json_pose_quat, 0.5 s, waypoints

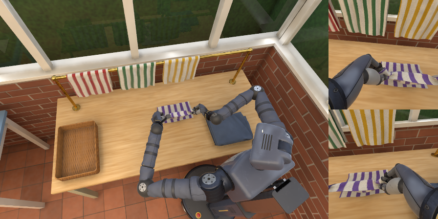R 526 -29 132, 40 48 -78, 77 -64 0, 0, tips 15 42 125, 23 51 126, 4 47 126, -12 47 122, -27 49 110. L 587 162 140, 4 -63 -78, -100 -7 0, 0, tips 14 -41 125, 22 -51 126, 5 -49 126, -13 -47 121, -28 -49 110. Base. Camera 99 494 1273, 41 -28 -87, -51 -86 3
{"right": {"position": [0.526, -0.029, 0.132], "rotation": [0.141, -0.854, -0.402, -0.299], "gripper": 0.000, "thumb": [0.015, 0.042, 0.125], "index": [0.023, 0.051, 0.126], "middle": [0.004, 0.047, 0.126], "ring": [-0.012, 0.047, 0.122], "little": [-0.027, 0.049, 0.110]}, "left": {"position": [0.587, 0.162, 0.140], "rotation": [0.228, 0.689, -0.644, 0.243], "gripper": 0.000, "thumb": [0.014, -0.041, 0.125], "index": [0.022, -0.051, 0.126], "middle": [0.005, -0.049, 0.126], "ring": [-0.013, -0.047, 0.121], "little": [-0.028, -0.049, 0.110]}, "base": [0.000, 0.000, 0.000]}

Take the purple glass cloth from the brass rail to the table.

{"right": {"position": [0.469, -0.011, 0.075], "rotation": [0.116, -0.861, -0.439, -0.230], "thumb": [0.017, 0.061, 0.117], "index": [0.020, 0.039, 0.121], "middle": [0.005, 0.042, 0.123], "ring": [-0.012, 0.048, 0.122], "little": [-0.028, 0.050, 0.110]}, "left": {"position": [0.530, 0.180, 0.079], "rotation": [0.184, 0.684, -0.682, 0.182], "thumb": [0.016, -0.060, 0.118], "index": [0.020, -0.039, 0.121], "middle": [0.005, -0.043, 0.123], "ring": [-0.013, -0.048, 0.122], "little": [-0.027, -0.049, 0.110]}}
